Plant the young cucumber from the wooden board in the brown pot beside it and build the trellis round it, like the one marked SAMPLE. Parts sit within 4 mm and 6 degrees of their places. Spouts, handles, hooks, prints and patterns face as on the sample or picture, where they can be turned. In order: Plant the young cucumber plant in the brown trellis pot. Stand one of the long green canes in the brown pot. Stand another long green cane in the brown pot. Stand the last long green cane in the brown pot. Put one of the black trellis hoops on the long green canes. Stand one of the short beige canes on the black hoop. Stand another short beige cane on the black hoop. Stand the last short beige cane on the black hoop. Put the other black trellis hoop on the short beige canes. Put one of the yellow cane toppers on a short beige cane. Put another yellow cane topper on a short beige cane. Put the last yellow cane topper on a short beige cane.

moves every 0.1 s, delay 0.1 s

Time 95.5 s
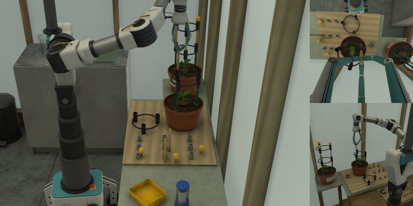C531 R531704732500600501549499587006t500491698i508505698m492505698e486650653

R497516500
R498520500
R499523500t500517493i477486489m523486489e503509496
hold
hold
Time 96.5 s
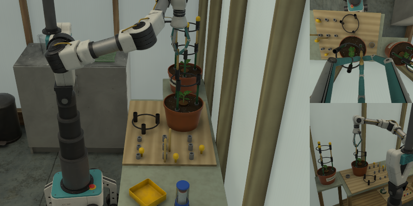C531 R530709732500600502549498587006t500491697i508505698m492505697e486652652

R499516500
R499516501
hold
hold
R500510501t500513496i483490493m517489493
R500507501t500504499i494496498m506496498
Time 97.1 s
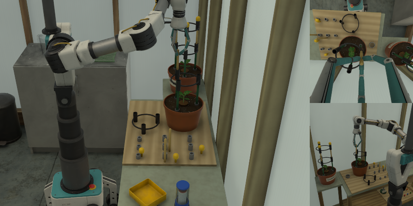C531 R530709732501600502549498587006t500492697i508505697m492505697e487653652

R499503501t500499500i500500501m500500501
R499500501t500499500i501500500m499501500
Rt500498500i501501500m499501500
R498495501t500498500i501501500m498501500
R498490500t500494500i506503500m495502500
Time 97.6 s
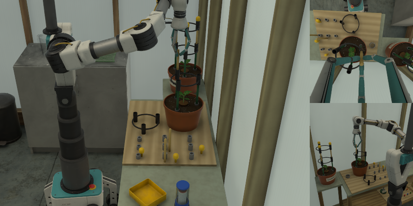C531 R530710732500600501549499587011t500489698i510506698m490507698e487653652

R498483500t500487501i511506501m489506501
R497475497t500482501i516509501m485508501
R495470493t500486501
R492473483t500493501m493503501e494487486
R490480474e493490475
